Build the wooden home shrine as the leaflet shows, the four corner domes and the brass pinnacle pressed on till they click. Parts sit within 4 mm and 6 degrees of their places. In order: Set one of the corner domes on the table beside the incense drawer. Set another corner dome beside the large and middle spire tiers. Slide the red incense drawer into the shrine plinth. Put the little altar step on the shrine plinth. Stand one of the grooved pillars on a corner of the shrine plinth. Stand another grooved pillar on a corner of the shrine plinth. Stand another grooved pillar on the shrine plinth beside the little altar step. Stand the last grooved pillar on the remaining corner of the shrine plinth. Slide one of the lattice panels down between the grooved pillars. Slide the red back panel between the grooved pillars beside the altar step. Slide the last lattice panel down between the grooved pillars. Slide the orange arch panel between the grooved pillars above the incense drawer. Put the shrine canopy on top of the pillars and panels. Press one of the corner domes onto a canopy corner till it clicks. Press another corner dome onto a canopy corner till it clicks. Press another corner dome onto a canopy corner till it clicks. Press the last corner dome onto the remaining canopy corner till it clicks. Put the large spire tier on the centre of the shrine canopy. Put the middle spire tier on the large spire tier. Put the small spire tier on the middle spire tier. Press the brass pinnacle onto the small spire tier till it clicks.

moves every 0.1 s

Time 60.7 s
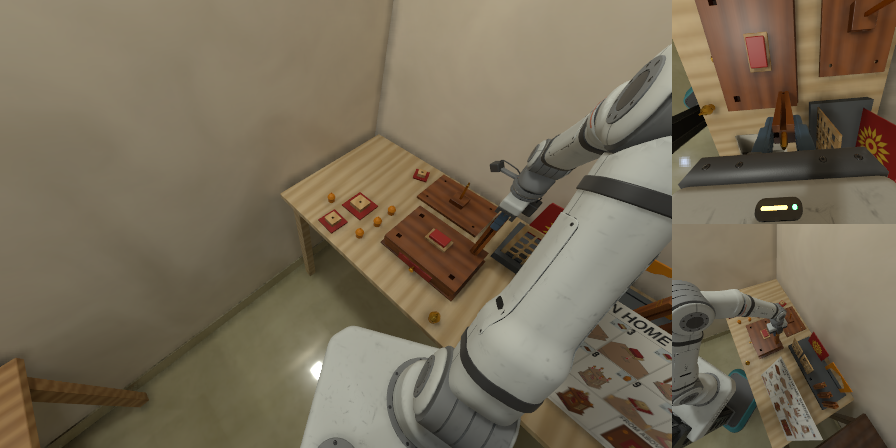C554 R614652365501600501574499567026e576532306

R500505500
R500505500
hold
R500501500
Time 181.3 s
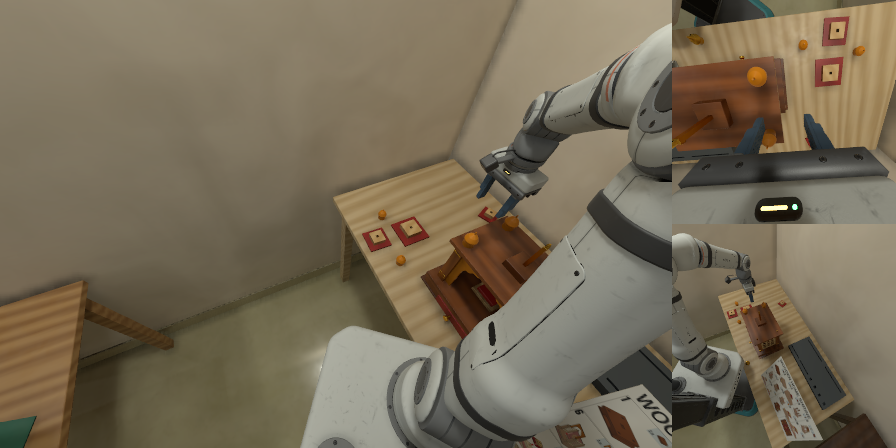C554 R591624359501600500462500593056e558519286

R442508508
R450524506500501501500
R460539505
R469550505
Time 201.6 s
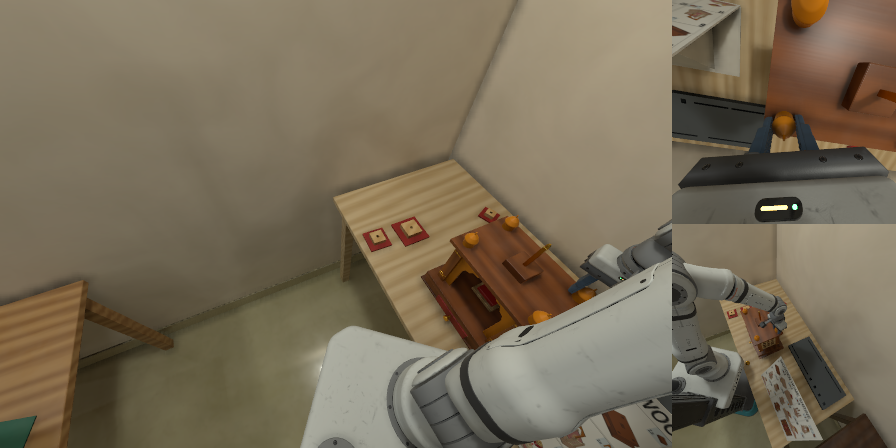C554 R635641308501600500438501579031e574520275

hold
R499507500
R499502500
R499501499
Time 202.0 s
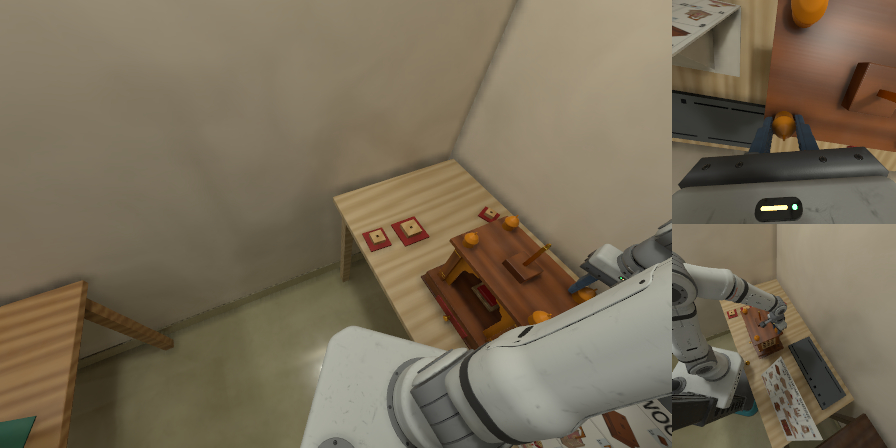C554 R634641308501600500438501579031e573520275

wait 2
R500501500
R500501500500500500540
R500501500500500500540
R500501500500500500540
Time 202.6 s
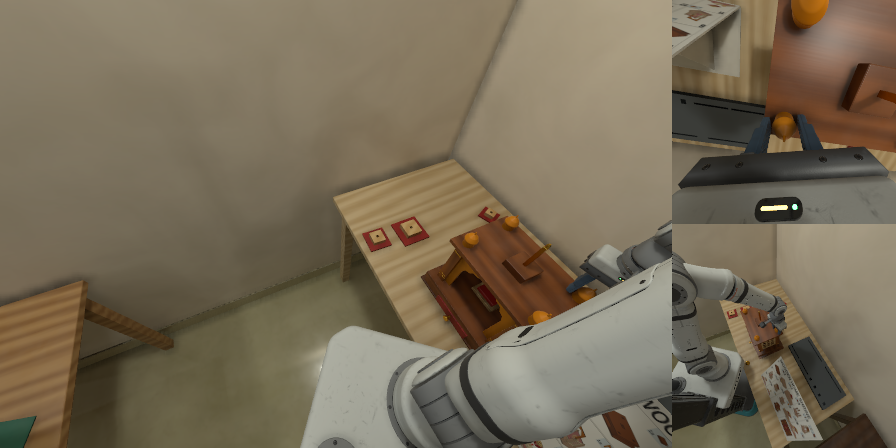C554 R634641308501600500438501579038e573520275

R500500500500500500540
R500499500500500500533
hold
R500500500
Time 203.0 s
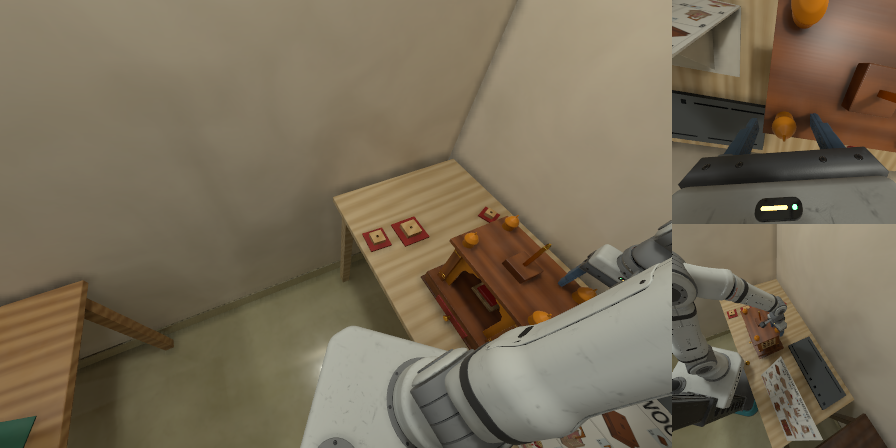C554 R634641308501600500438501579078e573520275

hold
R500498500
R500487500
R500475500
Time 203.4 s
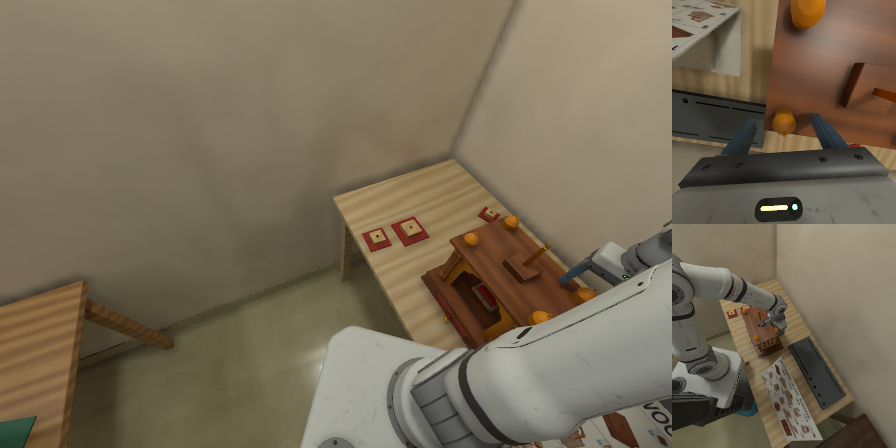C554 R634637308501600500438501579080e572520274

R498468502
R495467506500501501500
R487471518499502501500
R478475531499503500500
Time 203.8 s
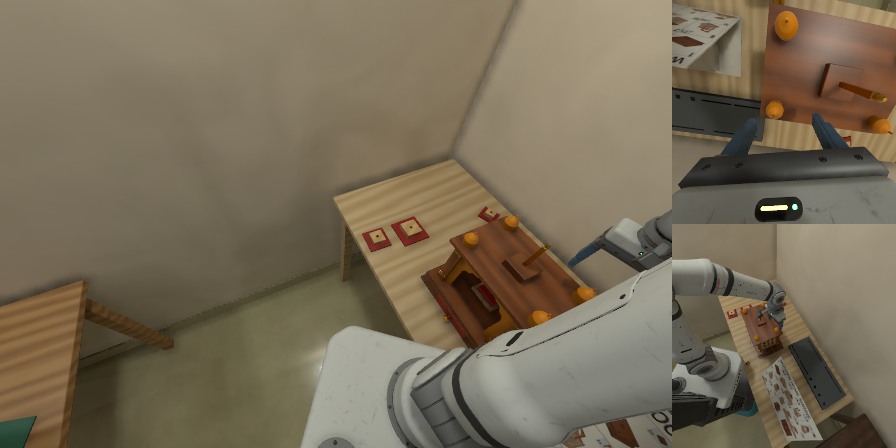C554 R631625311501600500440500580080e564517271

R470476541500503500500
R467475546501504500500
R466475548501504500500
R465479549500504500500
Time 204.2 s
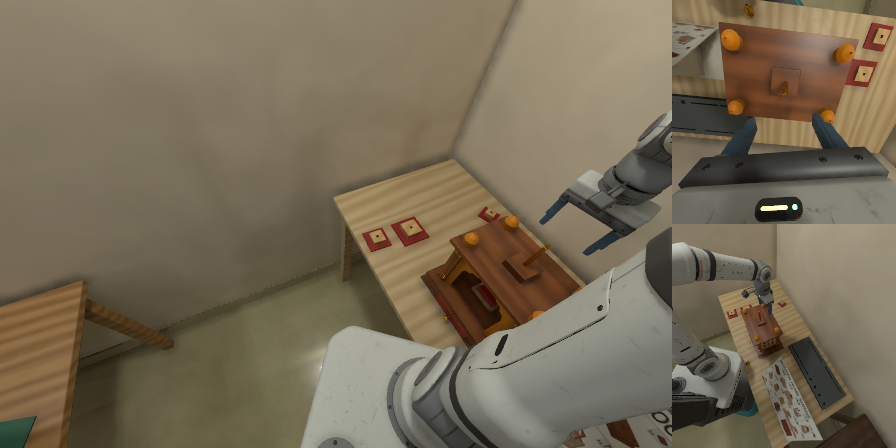C554 R618615330502600500444501583080e557516272

R464493550500504501500
R465510549500504501500
R467525547501504501500
R468534545501504500500
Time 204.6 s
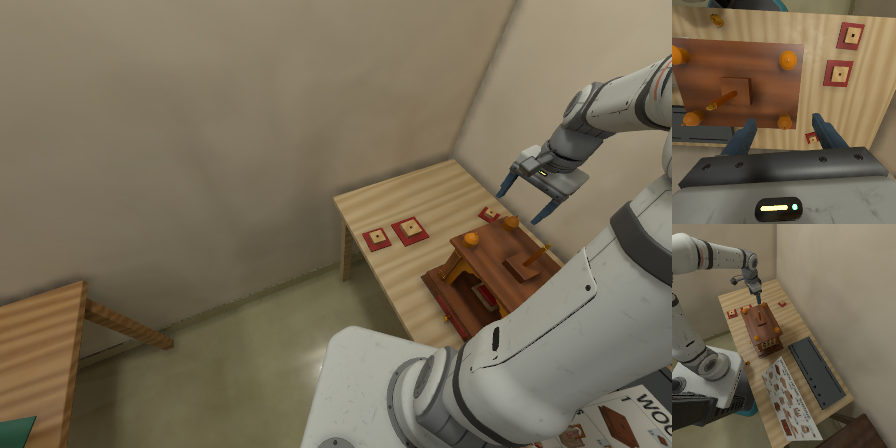C554 R601619353501600500450501586080e558518280

R469539543501504500500
R470541542501504501500
R472544540501503501500
R474547537501503500500
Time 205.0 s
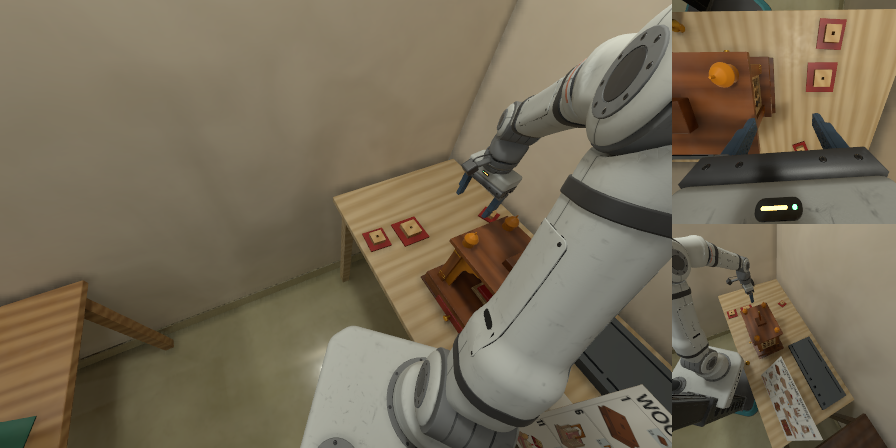C554 R589636371501600500454500589080e561524297

R477552532500503500500
R480556528
R482559525501502500500
R482559525501503500500
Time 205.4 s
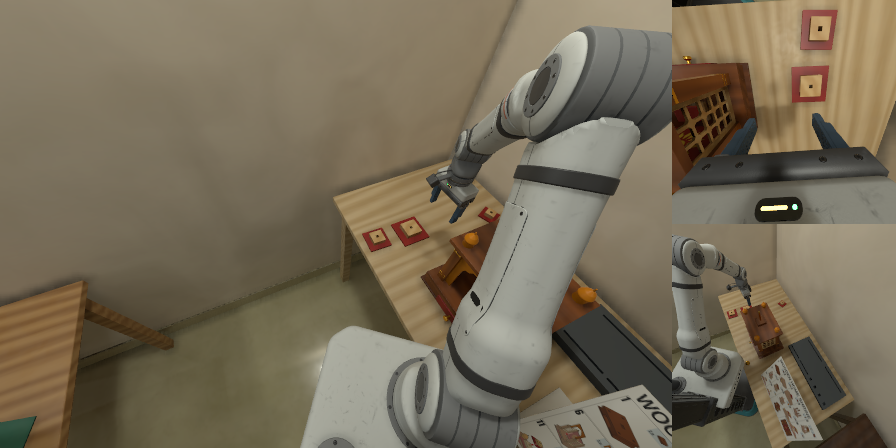C554 R580660383501600500458500591080e562535317

R482558524
R483558524501502500500
R484554523501502500500
R485548520501502500500
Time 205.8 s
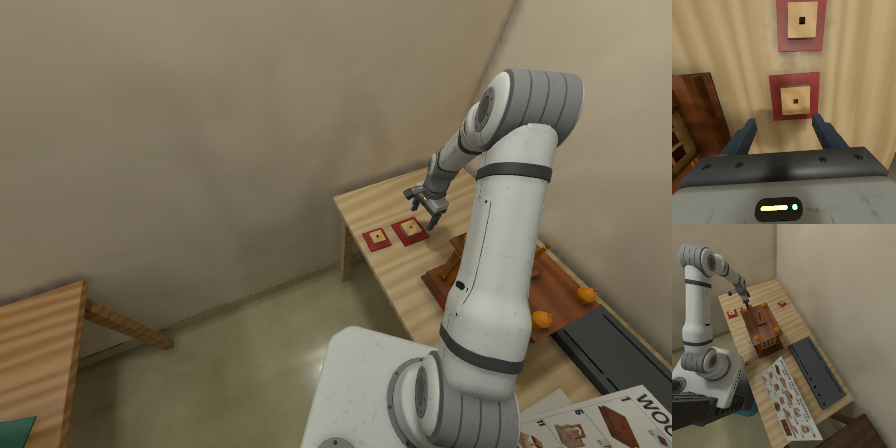C554 R573683393501600500460500592080e561550334

R489537515
R493525510
R497512505
hold
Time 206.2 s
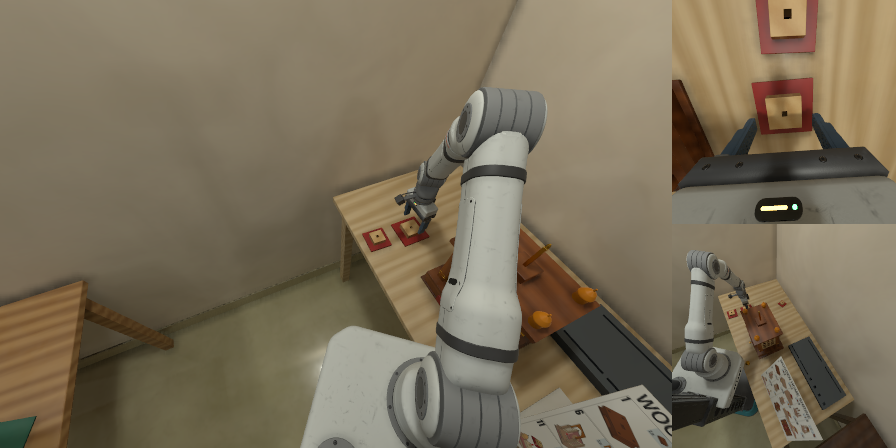C554 R570693397501600501461500592080e560560342

hold
hold
hold
R500506500
R500513500500501501500
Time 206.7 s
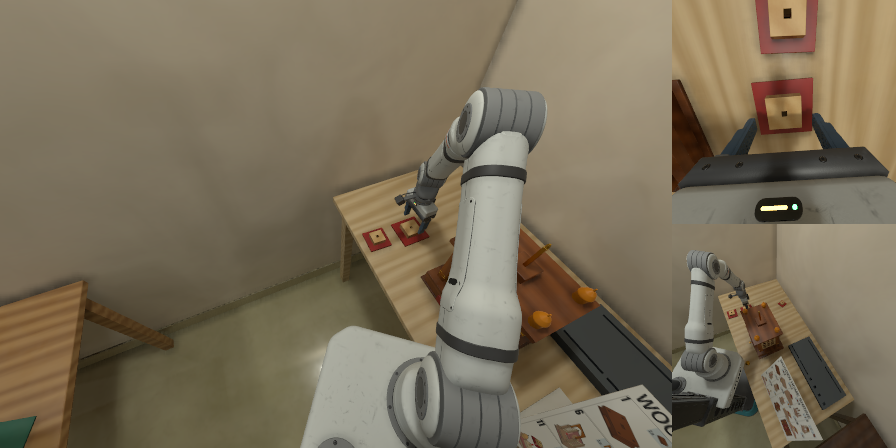C554 R570693397501600501461499592080e560560342

R500519500
R500520500500500500500
R500517500
R500512500
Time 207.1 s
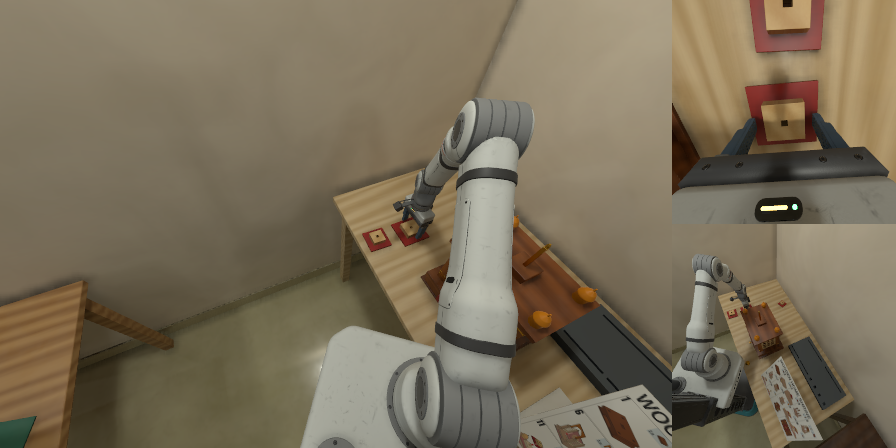C554 R570701397500600501461500592080e561566346

R500506499
hold
hold
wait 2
R500500500500500500460
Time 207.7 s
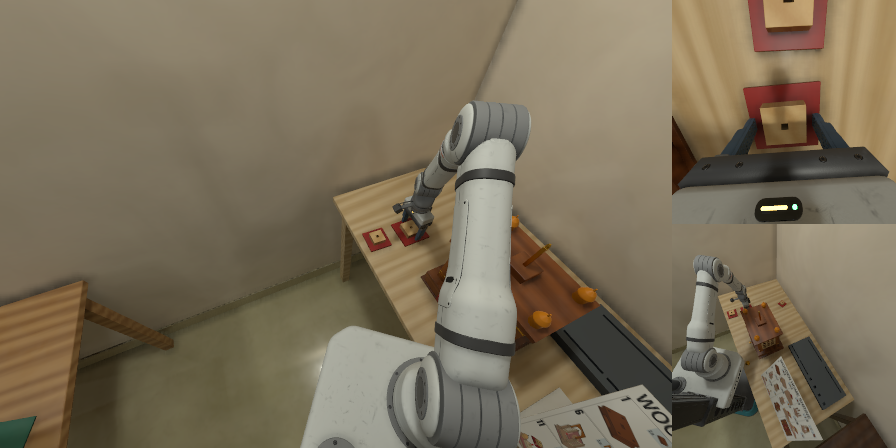C554 R570703397500600501461499592080e561567346

R500500500500500500460
R500500500500500500460
R500500500500500500460
R500499500500500500460
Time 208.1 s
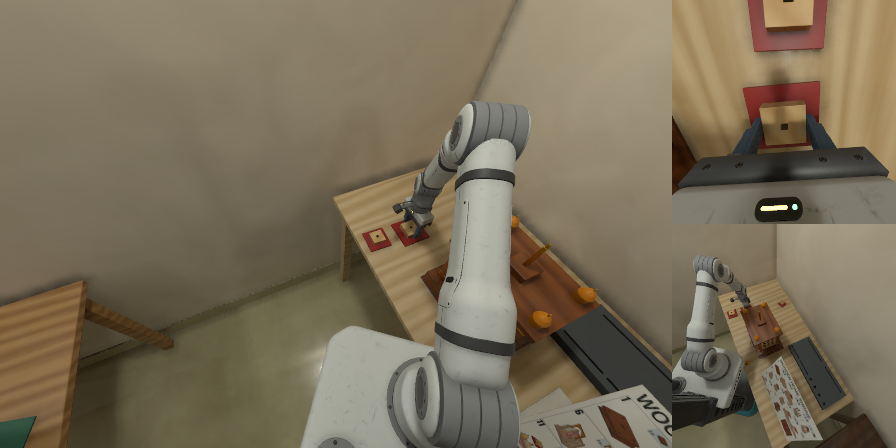C554 R570703397500600501461500592058e561567346

R500499500500500500490
R500493499500500500490
R501482497500500500490
R504467492
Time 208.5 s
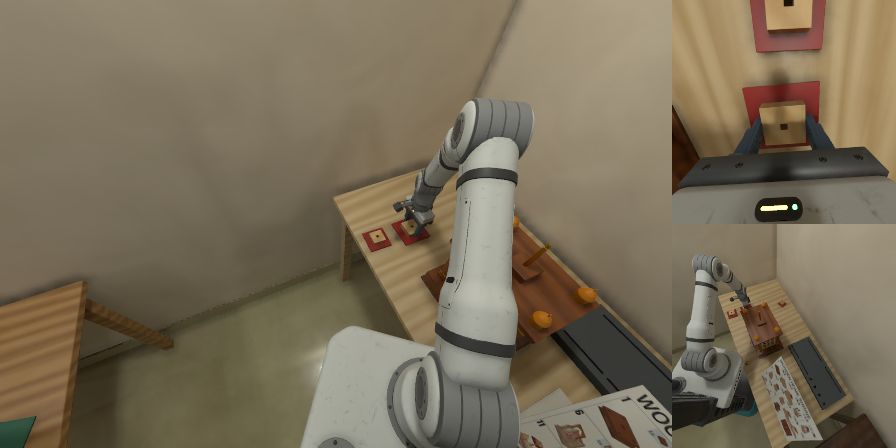C554 R570700397500600501461499592057e561564344

R508454485
R511445481
R512442479
R511442479
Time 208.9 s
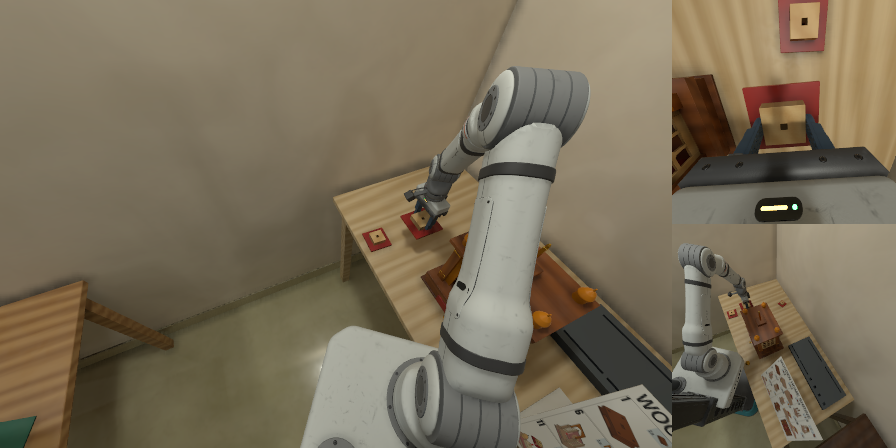C554 R574678389500600501461499592057e561547332

R511442478
R511442478
R512442479
R512442480
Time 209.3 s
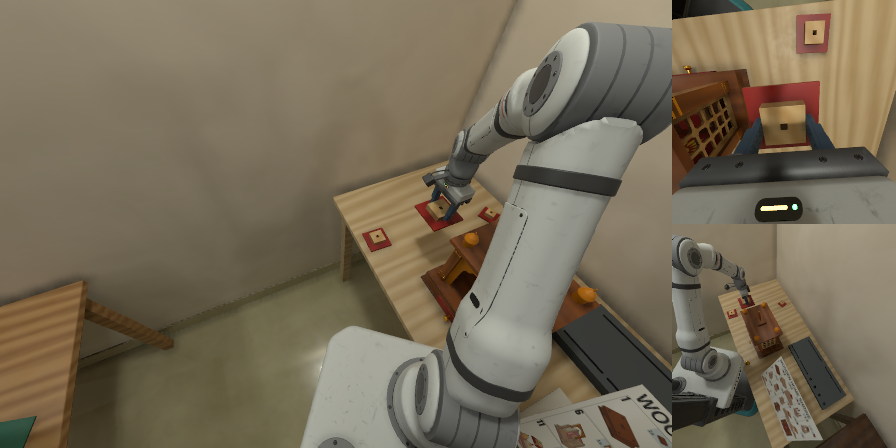C554 R579653380500600501461499592057e560532313

R512442479
R512442478
R513443477
R516448471
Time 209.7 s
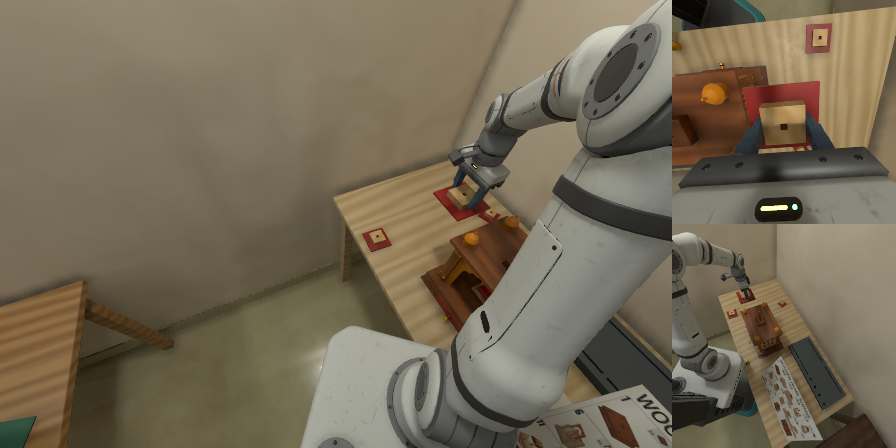C554 R584631372500600501461499592057e557522295

R521456463
R525464456
R526469452
R527475450
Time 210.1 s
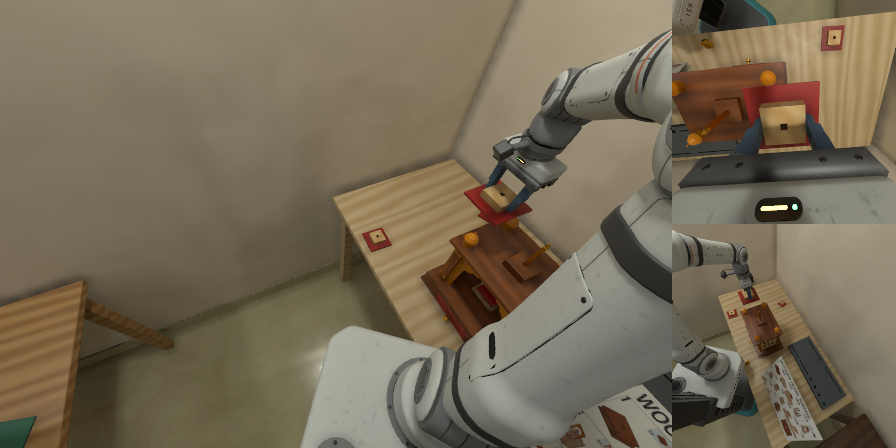C554 R593613355500600501462499592057e554517276

R529480448
R529487450
R526495454
R520503465
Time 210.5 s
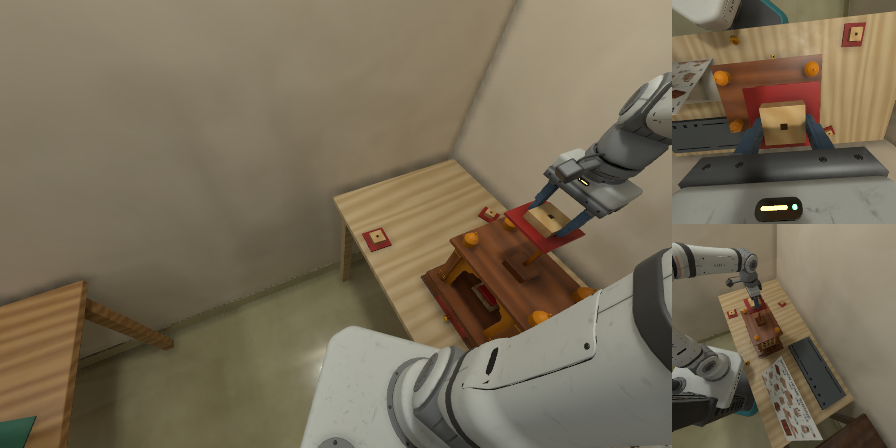C554 R606606331500600501462499592057e549515265

R512510480
R505511492
hold
hold
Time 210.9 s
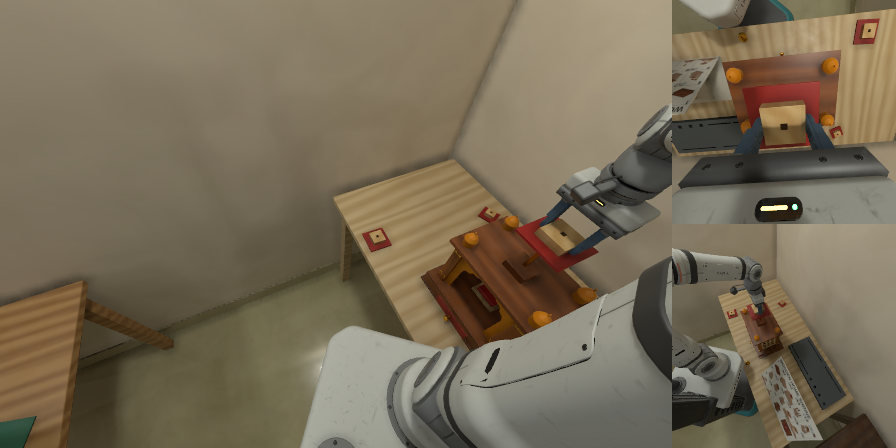C554 R609609325501600500462500592057e549515264

hold
R501501500
R501503500500499500500
R500504500
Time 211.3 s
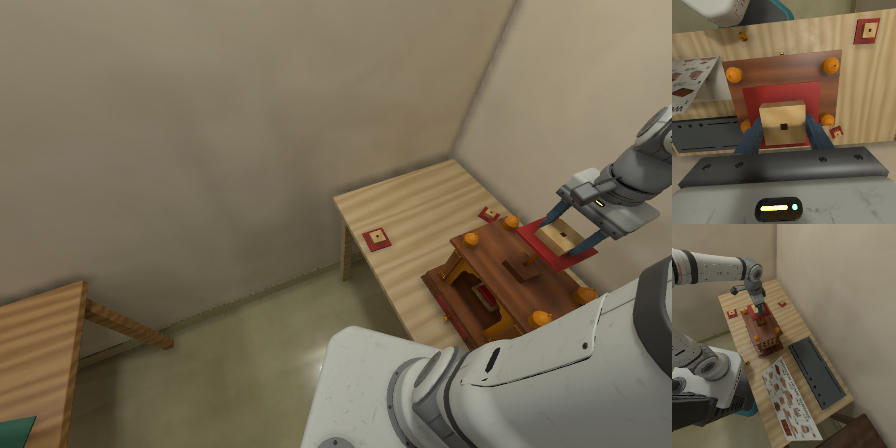C554 R609610325501600500461500592057e549515264

R500504500
R500504500
R500504500
R500504500
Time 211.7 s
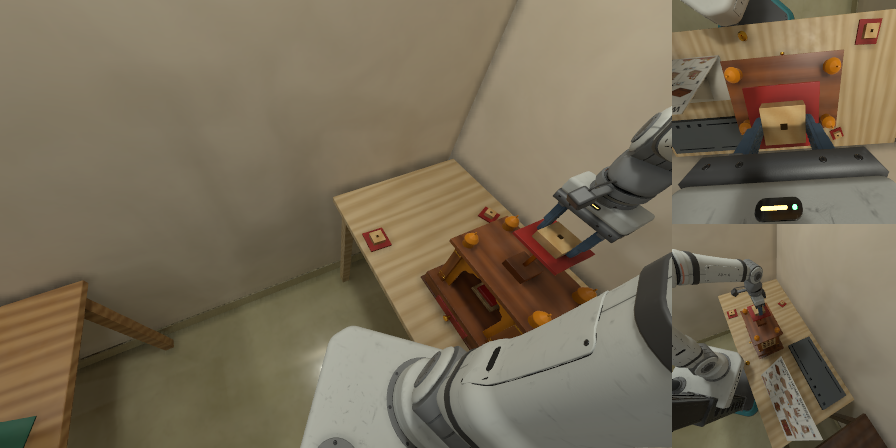C554 R609612325501600500461500592057e550515265

R500504500
R500503500
hold
hold
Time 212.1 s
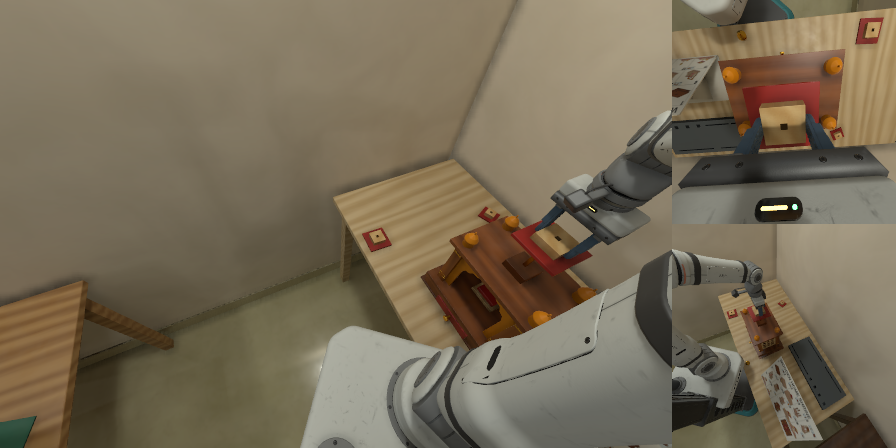C554 R609613325501600500461500592057e550515265

hold
R500510500
R500521500
R500532500
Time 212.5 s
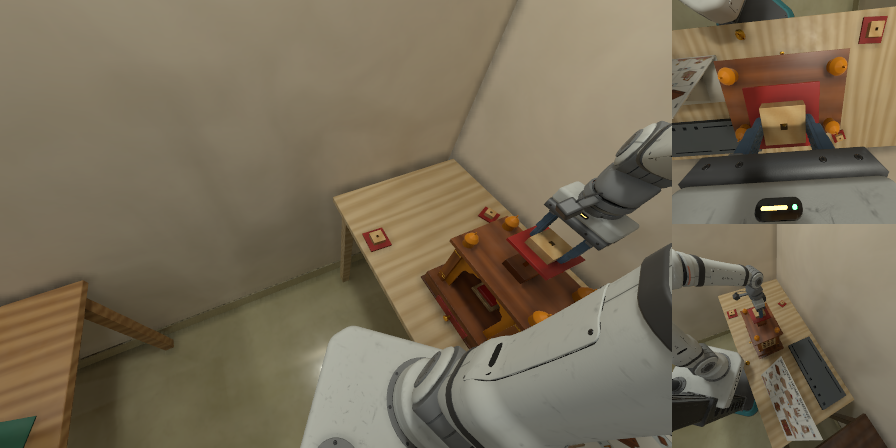C554 R609619325501600500461500592057e552515267

R500537500
R500533500
R500524500
R500516500
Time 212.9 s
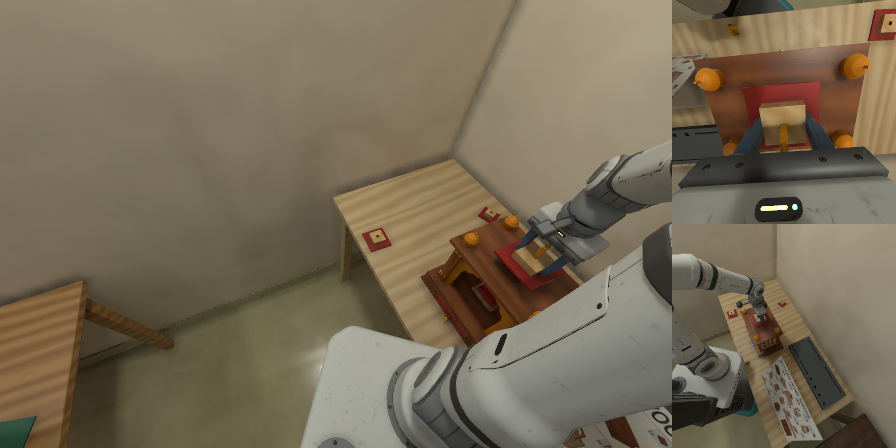C554 R609632325501600500461500592057e557517272

R499511499
R500505500
hold
R500501500
hold
hold
R500500500
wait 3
R500500500500500500513
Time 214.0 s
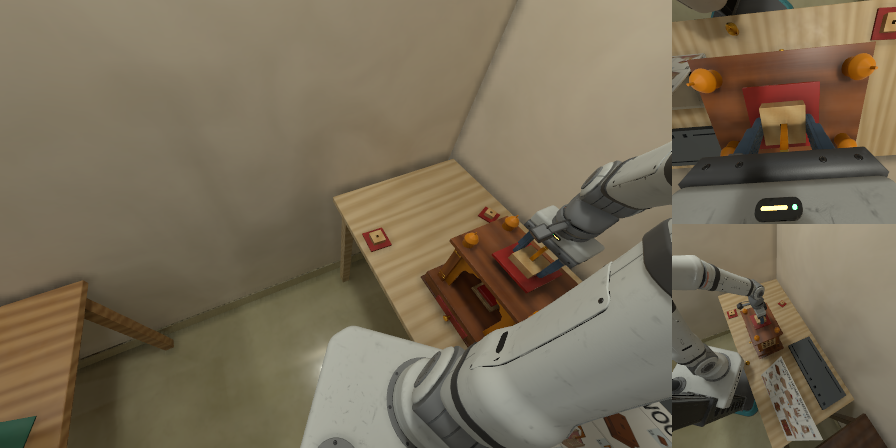C554 R609634326501600500461500592057e559517274

hold
hold
hold
R500499500
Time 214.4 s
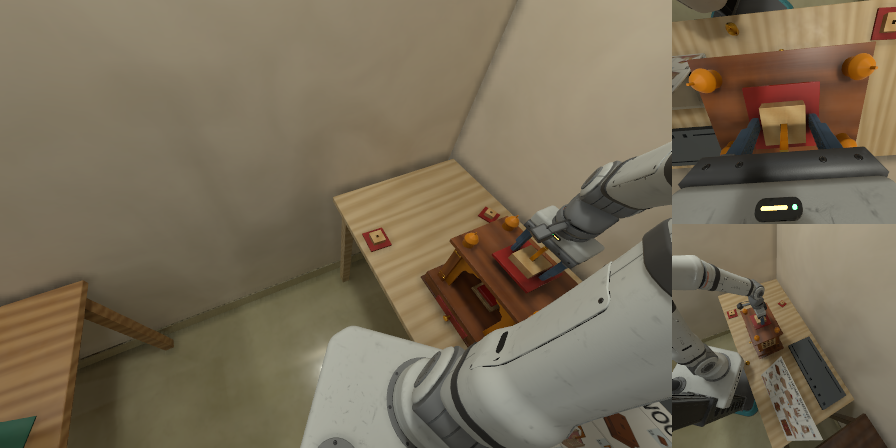C554 R609634325501600500461500592070e559517274

R500490500
R500479500
R500465500
R500456500
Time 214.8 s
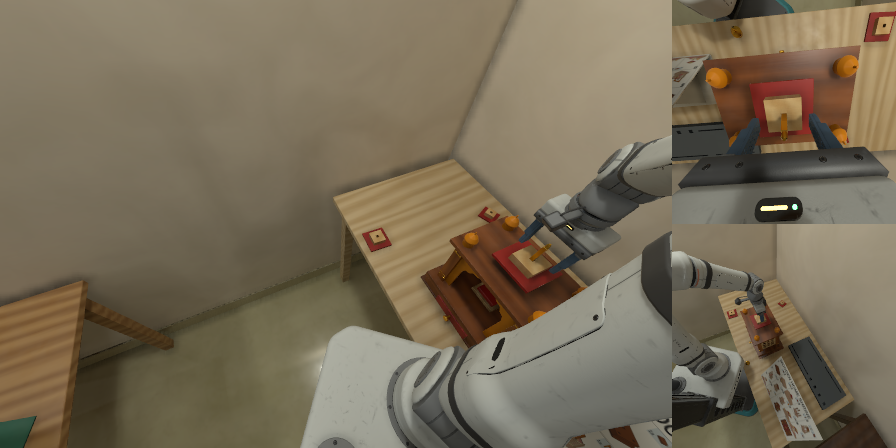C554 R609623325501600500461500592070e555516270

R497458502
R493468506
R482479517500501500500
R469487528
